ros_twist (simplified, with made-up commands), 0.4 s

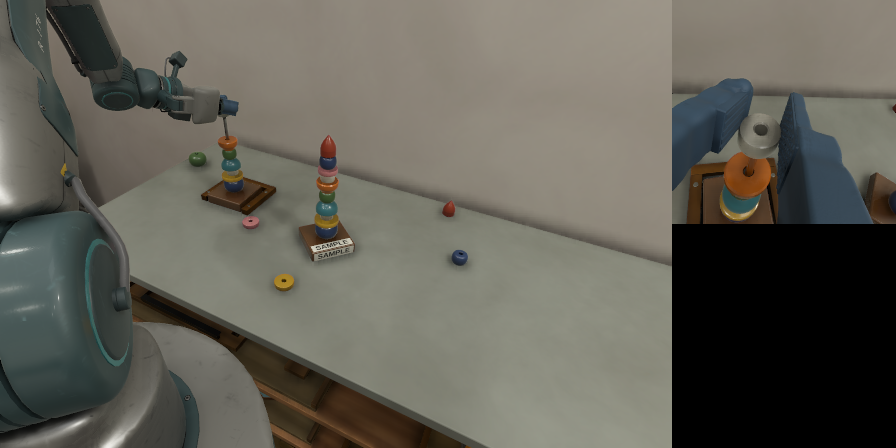R 668 336 1030, 86 -33 -39, -36 -93 0, 25. Base. Camera -17 -240 1352, 73 32 -60, 42 -90 4

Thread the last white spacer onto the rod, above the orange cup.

twist: {linear: {x: 0.001, y: 0.000, z: -0.110}, angular: {x: 0.00, y: 0.00, z: 0.00}}
gripper: {position: 0.000}
cmd_vel: {linear: {x: 0.000, y: 0.000}, angular: {z: 0.000}}
